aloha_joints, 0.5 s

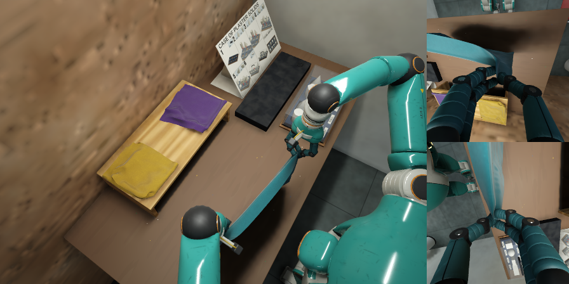R joints 110 86 -69 125 -59 92 -103, 329 -217 337, 2 9 -100, 98 -19 0, 0, tips 0 -11 144, 12 2 144, -12 1 145. L joints 139 68 -109 108 -47 73 142, 400 129 348, 1 -18 -98, 6 98 -18, 0, tips 0 7 146, 12 -9 146, -12 -6 148. Torso joints 479. Base. Camera 285 267 1121, 31 -41 -86, -83 -55 -4
[2.432, 1.188, -1.900, 1.879, -0.824, 1.267, 2.471, 0.00, 0.000, 0.007, 0.146, 0.012, -0.009, 0.146, -0.012, -0.006, 0.148, 1.924, 1.503, -1.209, 2.175, -1.022, 1.612, -1.805, 0.00, 0.000, -0.011, 0.144, 0.012, 0.002, 0.144, -0.012, 0.001, 0.145, 0.479, 0.000, 0.000, 0.000]

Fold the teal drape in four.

[2.326, 1.092, -1.949, 1.807, -0.899, 1.135, 2.432, 0.00, 0.000, -0.019, 0.131, 0.012, 0.010, 0.137, -0.012, 0.017, 0.136, 1.831, 1.473, -1.314, 2.135, -1.181, 1.484, -1.887, 0.00, 0.000, 0.010, 0.132, 0.012, -0.012, 0.137, -0.012, -0.016, 0.136, 0.479, 0.000, 0.000, 0.000]
